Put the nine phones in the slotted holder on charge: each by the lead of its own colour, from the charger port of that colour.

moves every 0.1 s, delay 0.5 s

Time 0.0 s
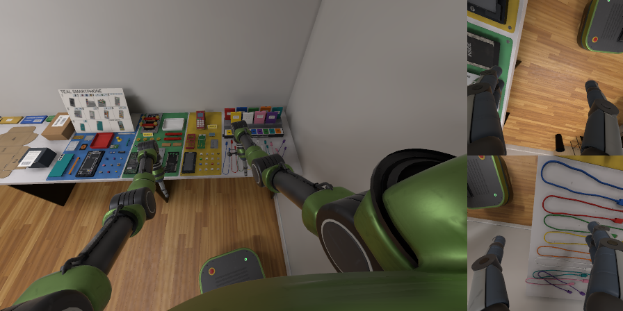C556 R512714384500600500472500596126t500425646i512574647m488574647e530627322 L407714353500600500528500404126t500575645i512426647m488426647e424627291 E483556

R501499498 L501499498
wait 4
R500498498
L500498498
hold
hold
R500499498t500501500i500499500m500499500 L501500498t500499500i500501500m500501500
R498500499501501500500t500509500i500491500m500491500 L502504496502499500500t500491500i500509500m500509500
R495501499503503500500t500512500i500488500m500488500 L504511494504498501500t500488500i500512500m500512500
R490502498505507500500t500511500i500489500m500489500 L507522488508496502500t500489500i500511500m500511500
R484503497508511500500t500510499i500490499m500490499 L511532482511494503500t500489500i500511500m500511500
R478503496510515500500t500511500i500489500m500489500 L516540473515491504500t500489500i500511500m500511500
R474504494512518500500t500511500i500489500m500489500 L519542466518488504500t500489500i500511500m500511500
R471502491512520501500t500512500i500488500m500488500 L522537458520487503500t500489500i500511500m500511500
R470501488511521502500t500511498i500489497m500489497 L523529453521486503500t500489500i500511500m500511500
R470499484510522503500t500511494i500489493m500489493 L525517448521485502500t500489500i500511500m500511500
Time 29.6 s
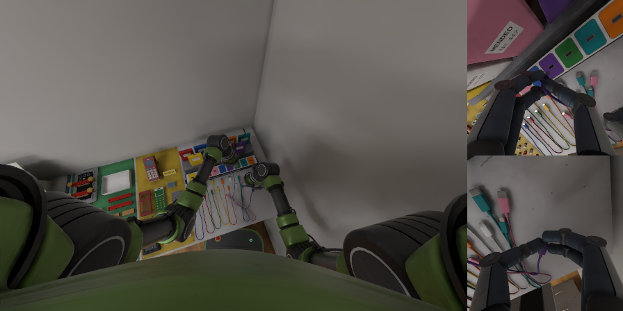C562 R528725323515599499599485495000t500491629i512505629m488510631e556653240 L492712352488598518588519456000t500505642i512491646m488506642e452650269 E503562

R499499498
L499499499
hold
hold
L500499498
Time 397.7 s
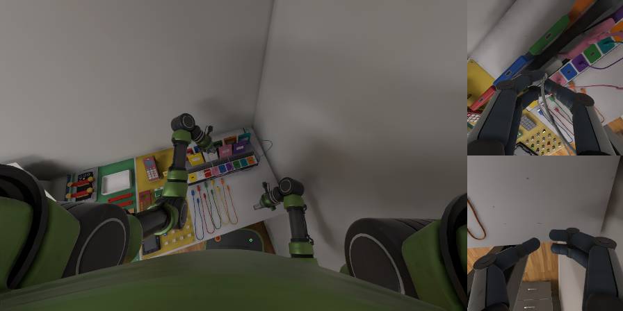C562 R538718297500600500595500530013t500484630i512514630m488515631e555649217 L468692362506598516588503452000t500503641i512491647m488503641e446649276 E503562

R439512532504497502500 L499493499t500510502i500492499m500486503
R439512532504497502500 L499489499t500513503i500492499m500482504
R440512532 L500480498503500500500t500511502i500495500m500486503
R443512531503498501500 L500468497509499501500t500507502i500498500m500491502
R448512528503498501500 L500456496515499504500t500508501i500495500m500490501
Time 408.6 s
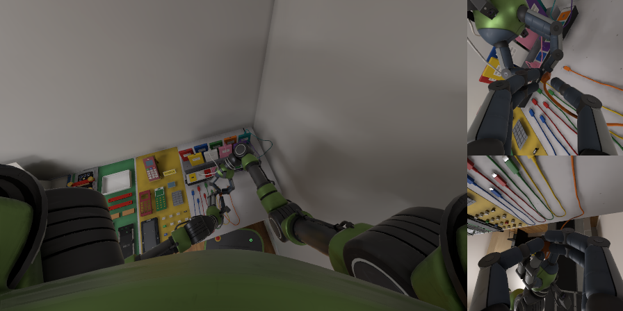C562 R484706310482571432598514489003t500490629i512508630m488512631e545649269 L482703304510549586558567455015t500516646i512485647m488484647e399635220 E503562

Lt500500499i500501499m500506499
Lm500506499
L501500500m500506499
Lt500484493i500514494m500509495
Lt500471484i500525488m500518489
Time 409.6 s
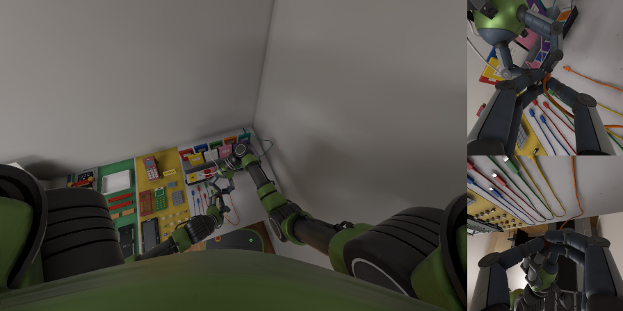C562 R484706310482571432598514489003t500490629i512508630m488512631e545649269 L482703305510549586558567455000t500508644i512492647m488501644e399635220 E503562

Rt500495500i500505500m500505500
Rt500493501i500506501
Ri500505501
Rt500497500m500500499
hold
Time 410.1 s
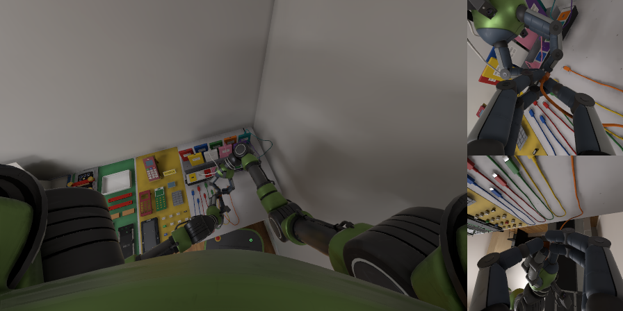C562 R484706310482571432598514489007t500488629i512510630m488514631e545649269 L482703305510550586558567455000t500505643i512491647m488504642e399635220 E503562

R501499500i500501500
R502498503
R503497507
hold
hold
R501499501
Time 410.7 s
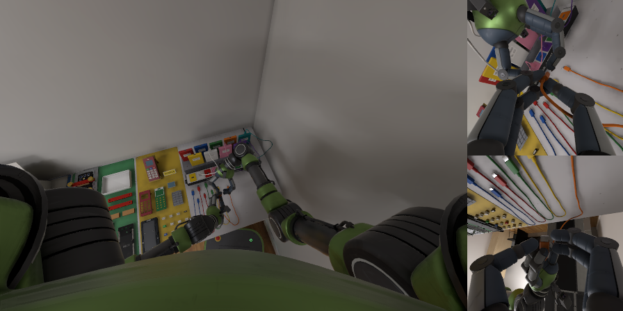C562 R484706310482571432598514489018t500482629i512516630m488517630e545649269 L482703305510549586558567455000t500505643i512491647m488504642e399635220 E503562

hold
hold
hold
hold
hold
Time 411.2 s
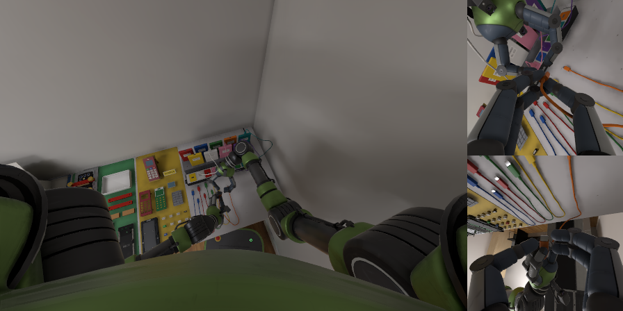C562 R485705312482571432598514489018t500482629i512517630m488517630e544648270 L482703305510549586558567455000t500505643i512491647m488505642e399635220 E503562

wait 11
R502499504t500501500i500499500m500499500
R503498508
R505499514503498500500t500503499i500498499m500498499
R506501516507495500500t500501500i500499500m500499500
R506504515513491501500t500502499i500498499m500498499
R505508511517488501500t500500501i500500501m500500501
R504511508520486501500t500502499i500498499m500498499
R504513506521485501500t500499501i500501501m500501501
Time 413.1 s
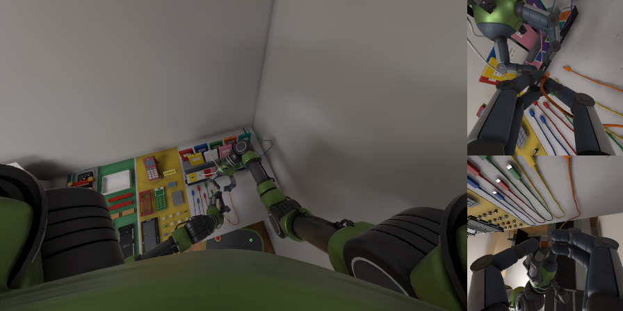C562 R485705314482571432598514489016t500483629i512516630m488516630e544648272 L482703305510549586558567455000t500505643i512491647m488505642e399635220 E503562

R504513506522485501500t500502500i500499500m500499500
R505514506522485501500t500499501i500501501m500501501
R504514506522485501500t500500501i500500501m500499500
R505514505522485500500
R505514505522485500500
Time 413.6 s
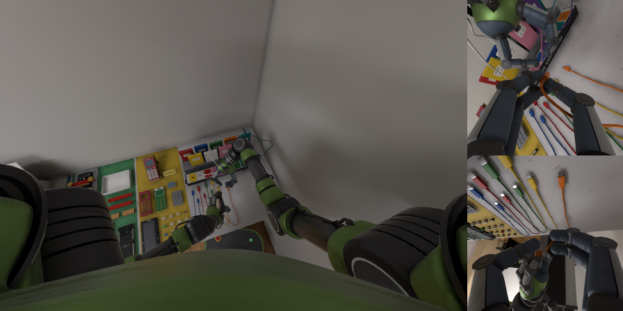C562 R487708320491584446599516507013t500484629i512514630m488515630e543647272 L482703305510549586558567455000t500505643i512491647m488505642e399635220 E503562

R505514505522485501500
R505515505522485501500i500500499
R504516506521486501500
R505521505517489501500
R504525506512492501500
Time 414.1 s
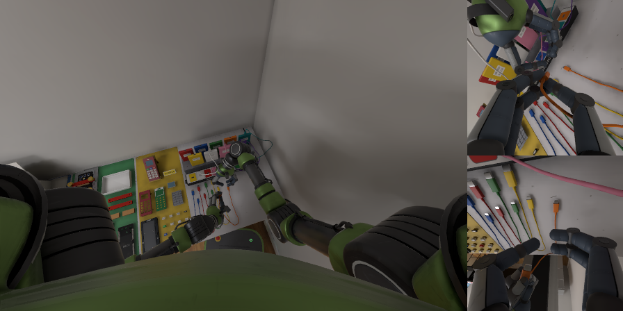C562 R489714323498596472595511531014t500484630i512515631m488514630e544649267 L482703305510549586558567455000t500505643i512491647m488505642e399635220 E503562

R504525505
R503521504504498500500
R503513503
R502507501
hold
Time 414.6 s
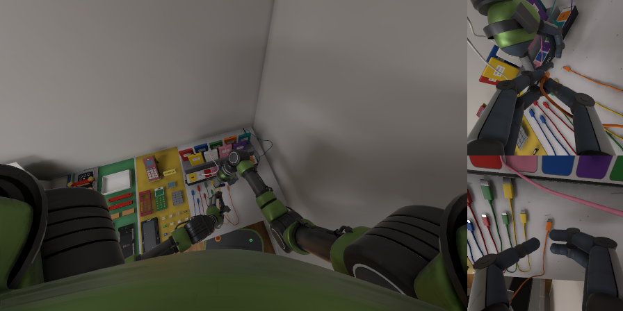C562 R491722326500600497588502548013t500484630i512515630m488514630e546651261 L482703305510549586558567455000t500505643i512491647m488505642e399635220 E503562

R501500499500500500500
hold
hold
R500505499500499500500
R500510499
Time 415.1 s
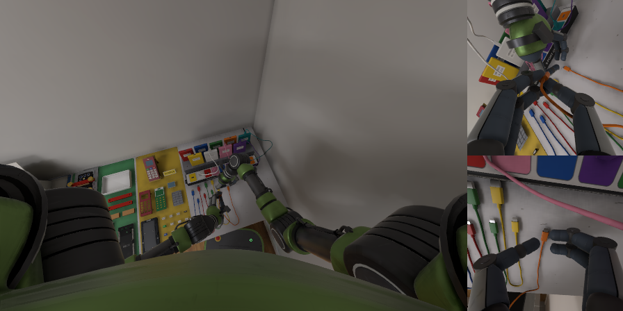C562 R491727327500600500587500549013t500484630i512515630m488514630e546651262 L483703305510549586558567455000t500505643i512491647m488505642e399635220 E503562

R500517498501498500500
R500520498501498500500
R500518498
R500513499
hold
hold
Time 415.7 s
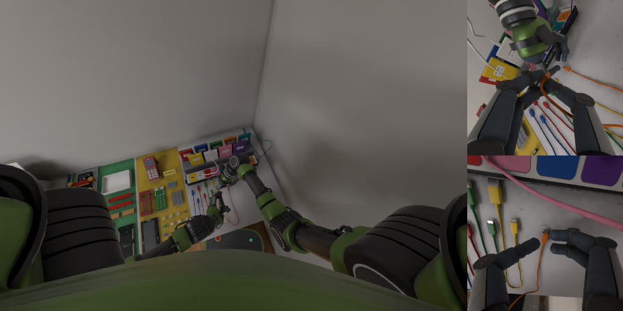C562 R491730327500600500586500550013t500484630i512515630m488514630e545650263 L482703305510549586558567455000t500505643i512491647m488505642e399635220 E503562

hold
Rt500505499i500496500m500496500
Ri500495500m500495500
Rt500505499
Rt500505500i500495500m500495500
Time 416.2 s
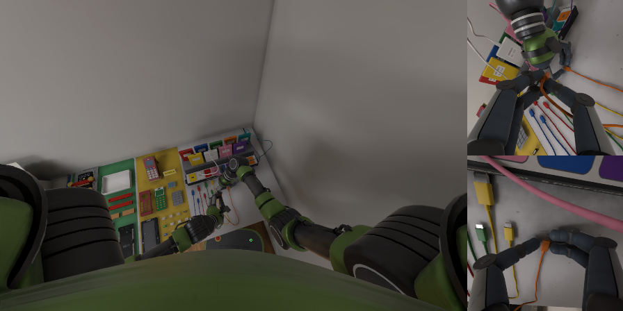C562 R491735327500600500586499551013t500484630i512515630m488514630e544650264 L482703305510549586558567455000t500505643i512491647m488505642e399635220 E503562

Ri500495500m500499500
Rt500499500i500495500
Rt500501500i500501500m500498499
Rt500502499i500500499m500496498
Rt500504498i500500499
R501499500
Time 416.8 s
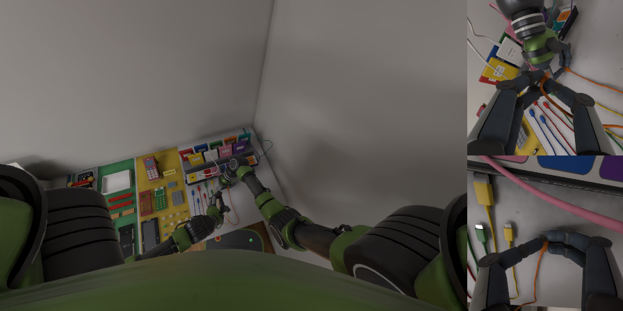C562 R491735327500600501586499551003t500490629i512509630m488510631e544650264 L482703305510549586558567455000t500505643i512491647m488505642e399635220 E503562

R501496499
R501491499
R501486497
R503479494501499501500
R505475490502498501500
R510473486504496503500
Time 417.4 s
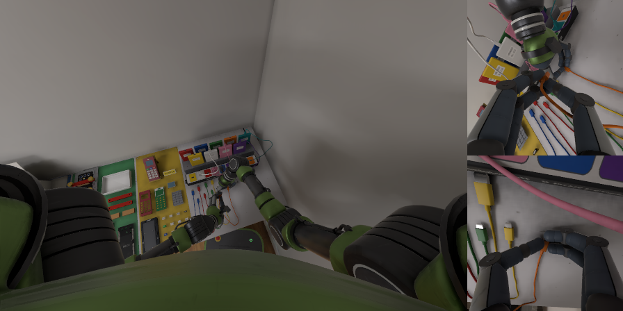C562 R491735327500600500586499551001t500490629i512507630m488511631e544650264 L483703305510549586558567455000t500505643i512491647m488505642e399635220 E503562

R513474485507493504500
R518478483511490506500
R521481483514487507500
R523483483516485508500
R523483483516485509500 L501499500
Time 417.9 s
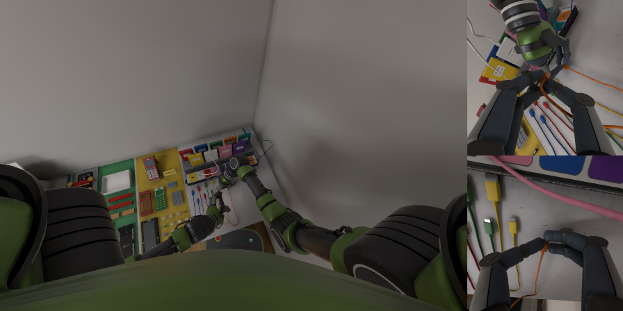C562 R492728325500600502585499552001t500491629i512507630m488511632e547651259 L483703305510549586558567455000t500505643i512491647m488505642e399635220 E503562

R523484483516485509500 L502496503498498500500
R523484483516485509500 L503491508495496499500
R523484483517484509500 L506483517491493499500
R523484484517485509500 L509475526486491498500
R523485484516485509500 L512470534483489498500
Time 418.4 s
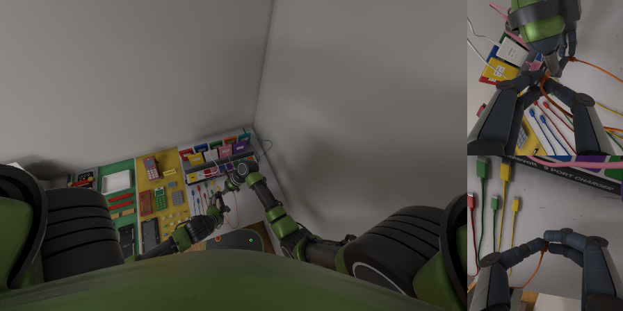C562 R499720320490598517577497564001t500491629i512507630m488511632e555653243 L482703305510549586558567455000t500505643i512491647m488505642e399635220 E503562

R522486485515486508500t500502499m500495497 L514467538481488498500
R518489488513488506500 L515467540480487498500
R512491491510492505500 L518470542480487498500
R507495495506495503500 L525480544480487498500
L534491546481488498500
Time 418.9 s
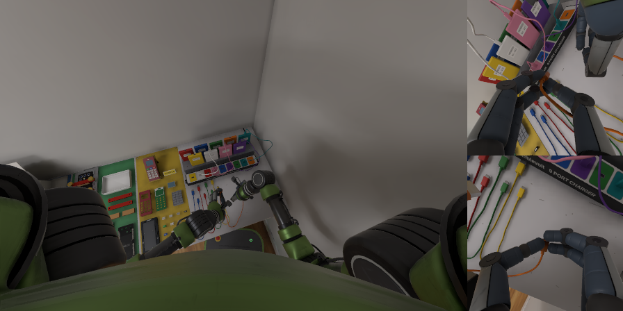C562 R507714314473590534563490577001t500491629i512507630m488511632e561651227 L484698310504558581562562453000t500505643i512491647m488505642e410639217 E503562

R501499499 L544502548482489498500
L552510549483489498500
L556515549484490499500
L558518549484490498500
L555519549484490498500
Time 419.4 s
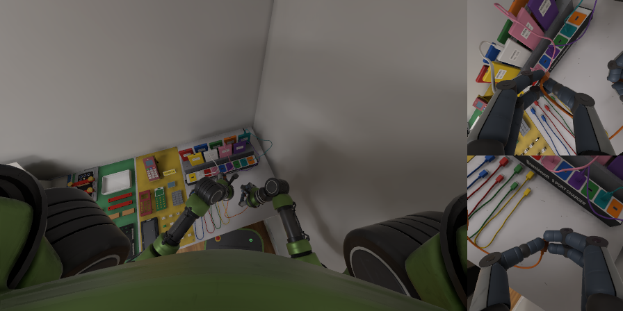C562 R512710311461582542554483583001t500490629i512507630m488510631e560649218 L491688326494577564572547450000t500505643i512491647m488505642e432651234 E503562

L550522548483491497500
L539527546483493497500
L527532541483496496500
L515535532486498496500
L506534522490499496500
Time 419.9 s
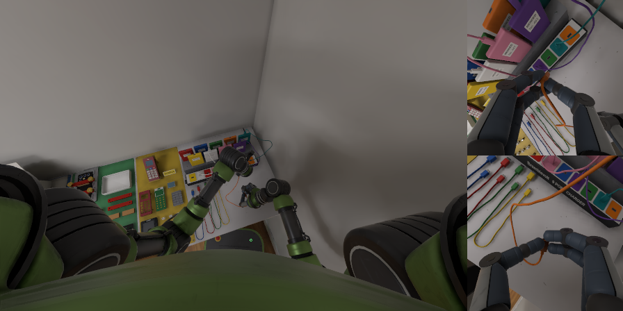C562 R512710310461582542553482583001t500490629i512507630m488510631e560649218 L511694344488589543580535451000t500505643i512491647m488505642e454651263 E503562

L501528512494499497500
L499520505
hold
L499505500
hold
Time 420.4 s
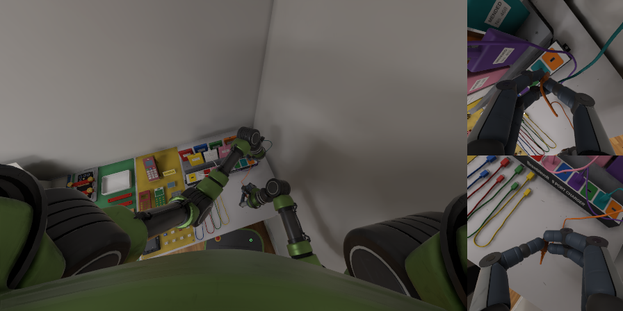C562 R512710310461582542553483583001t500490629i512507630m488510631e560649217 L524705359488597522585521452000t500505643i512491647m488505642e468643285 E503562

hold
L499500499
hold
hold
hold
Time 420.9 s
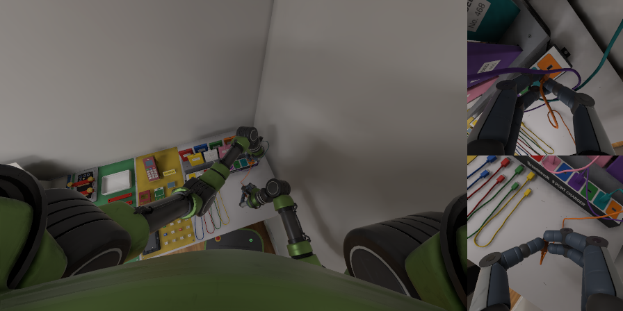C562 R512710310461582542553483583001t500490629i512507630m488510631e560649217 L524712362490598518586518451000t500505643i512491647m488505642e469641288 E503562

L498499499
hold
hold
hold
L499499499
hold
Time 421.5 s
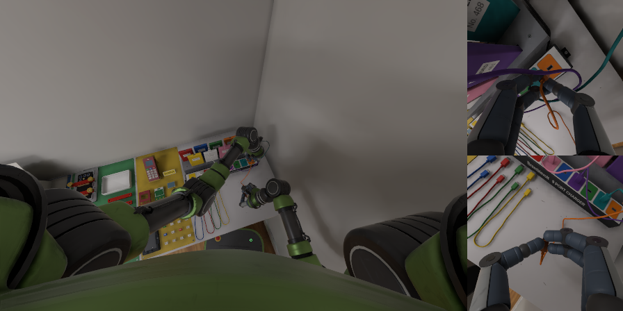C562 R512710310461582542553483583001t500490629i512507630m488510631e560649217 L524712362490598518586518451000t500505643i512491647m488505642e469641288 E503562

R499499499
hold
L501502500
L503507501500501500500
R499500499 L505511502
L504514501
L502514500
L500511500
L499508499
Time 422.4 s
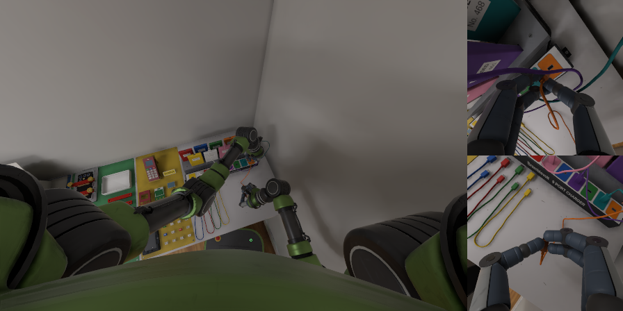C562 R512710310461582542553483583001t500490629i512507630m488510631e560649217 L524713362490598518585518451000t500505643i512491647m488505642e469641288 E503562

L499507499
L499506499
L499507499
L499509499
L499512499
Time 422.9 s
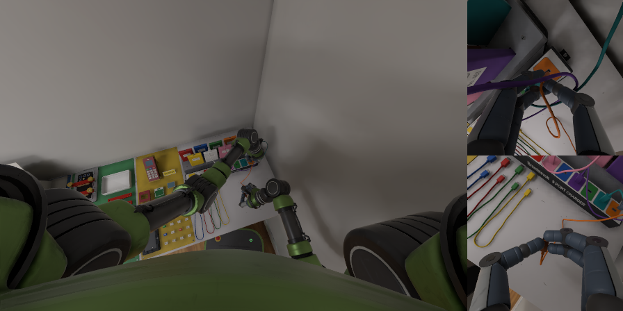C562 R512710310461582542553483583001t500490629i512507630m488510631e560649217 L525718362490598518585518451000t500505643i512491647m488505642e470639290 E503562

L499514499
L498515499
L498514499
L497513499
hold
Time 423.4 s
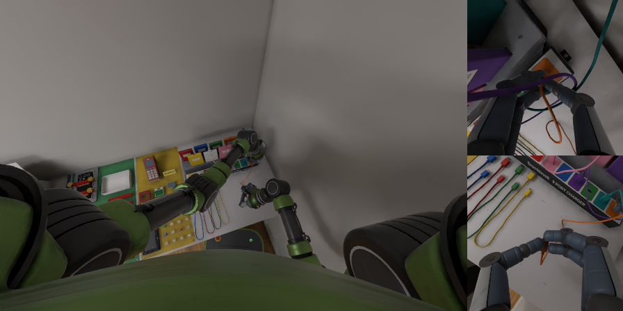C562 R512710310461582542553483583001t500490629i512507630m488510631e560649217 L525721363490598518585518451000t500505643i512491647m488505642e471639291 E503562

Lt500471479
L496511500
hold
hold
hold
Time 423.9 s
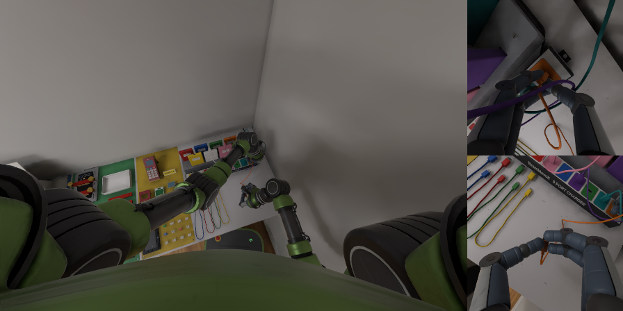C562 R512710311461582542553482583001t500490629i512507630m488510631e560649219 L526723364491598519585518451000t500503641i512490647m488506641e472638294 E503562

L496506500
L497503500
L497500499
L498498499
L498497499
hold
L499497499
hold
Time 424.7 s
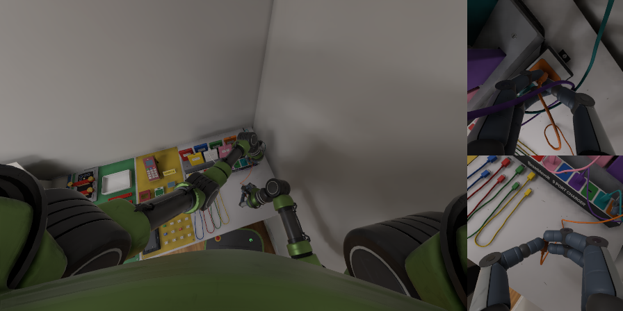C562 R512710311461582542553482583001t500490629i512507630m488510631e560649218 L526723363491598519585518450000t500503641i512489648m488507641e471638293 E503562

hold
hold
Lt500472480m500515490
L498498500t500480488i500526486m500507495
L497499500t500498499i500509495m500491503
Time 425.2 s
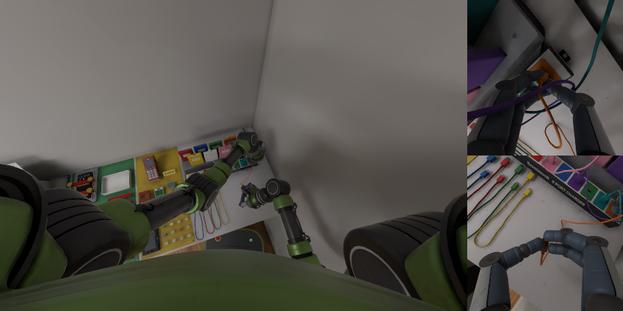C562 R512710310461582542553483583001t500490629i512507630m488510631e560649217 L525722362490598518585518450000t500503641i512490648m488507641e471639291 E503562

Lt500511504i500497499m500480506
L497499500t500514504i500495499m500480505
L497497500t500512504i500495499
L498495499i500496499
L499491499t500509501i500494500m500491501
L500486498t500509500
L501474496501500501500t500506500
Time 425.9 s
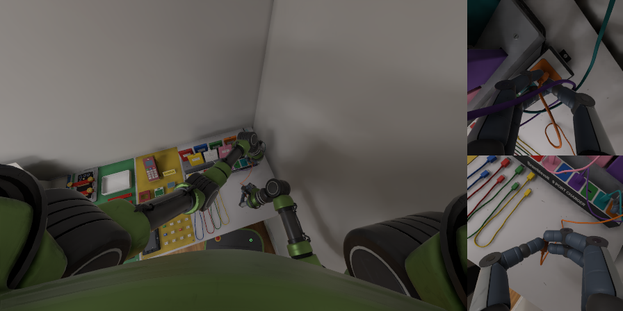C562 R512710310461582542553483583001t500490629i512507630m488510631e560649217 L525722363490598518585518450000t500506642i512488647m488500643e471639292 E503562

L500461493503500501500i500497500m500497500
L496451487506501502500t500499500
Rt500503498m500496499 L490447479509503502500i500499500
L477453467511506502500
L463462457513509502500
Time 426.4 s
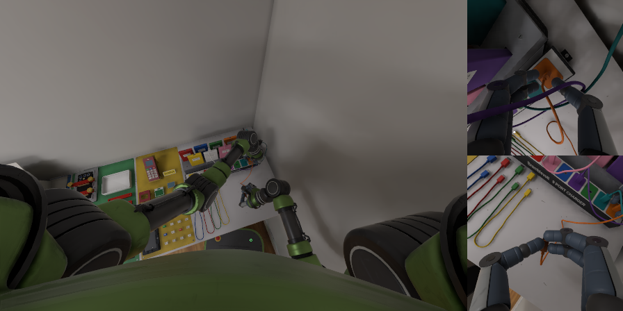C562 R512710310461582542553483583001t500490629i512507630m488510631e560649217 L525719363490598518585518451024t500522646i512481647m488481647e470639290 E503562

L450470450515511502500
L443476445516513501500
L439478443516514502500
R499499500 L438480442516514502500
R499499500498501499500 L440480443516514502500
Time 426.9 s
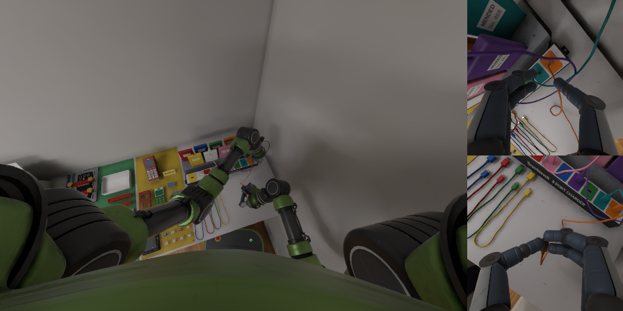C562 R512710310461582542553483583001t500491629i512507630m488510632e560649217 L522702356489595528583524449026t500522646i512479647m488479647e462647276 E503562

R498498501495503499500 L444481443516515502500
R497497502490507498500 L458485445518516502500
R496495504485510497500 L473489449518516502500
R495494505482512497500 L487493464514512502500
R495493506480513497500m500495497 L495496479
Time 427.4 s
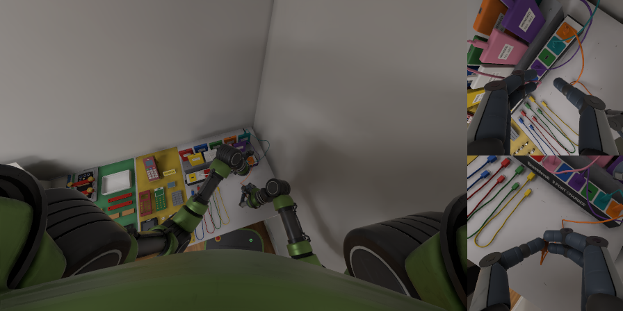C562 R512710310461582542553483583001t500491629i512507630m488510632e560649218 L500693337495587548573536442026t500522646i512479647m488479647e442653246 E503562

R495493507479513497500
R495494507478514496500 L500500498501501500500
R495494507478514496500
R495494507478514496500
R494493506478514497500
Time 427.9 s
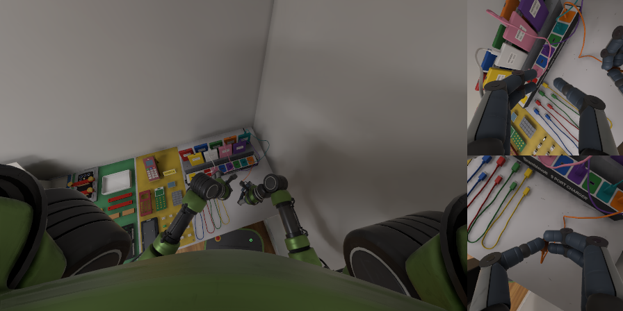C562 R511709312467589532561494579001t500491629i512507630m488510632e560651226 L487687319504575566561551439026t500522646i512479647m488479647e425646222 E503562

R494493506479513497500
R495494506479514496500
R495494506479513496500 L502500497501501500500
R495494507478514496500 L510501486507507501500
R495494507478514497500 L519502473514513501500
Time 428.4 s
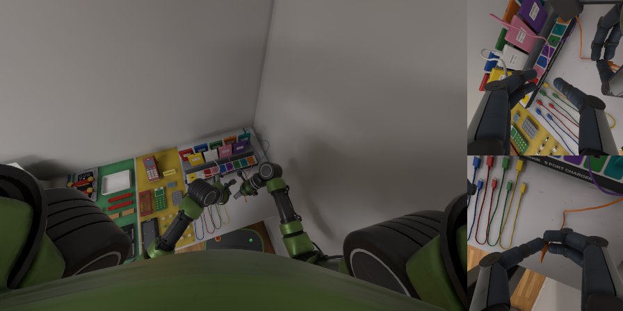C562 R509707314476596511575512565001t500491629i512507630m488510632e557652237 L487687318505574567560552439026t500522646i512479647m488479647e424646221 E503562

R495494507479514497500 L525503463520518501500
R495494506479514496500 L528503460522520501500
R495494505479514496500 L527505469520518501500
R495494506479514496500 L523508482515514500500
R496495506479514496500 L517509496509509500500
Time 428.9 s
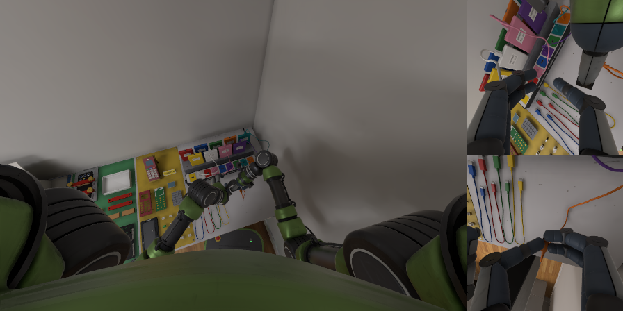C562 R507704316480597486586524545001t500491629i512507630m488510632e554653249 L489687316507572569558554439026t500522646i512479647m488479647e420644220 E503562

R497495507479514496500 L512509504505505500500
R497495506479514497500 L507506506
R497495505480513497500
R497496503484511498500
R497497502488508498500
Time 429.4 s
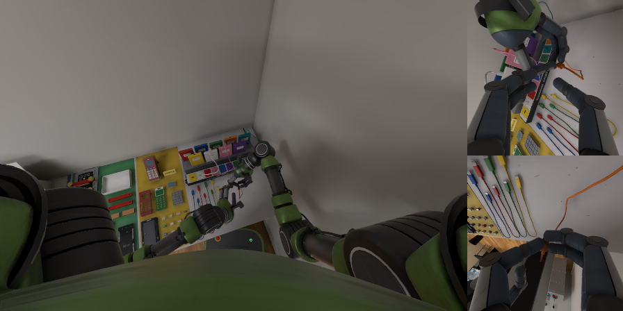C562 R505702318480591463594529520001t500491629i512507630m488510632e552651259 L499689305523553582544570443025t500522646i512479647m488479647e405640227 E503562

hold
R499498501496502499500
hold
R501499499
hold
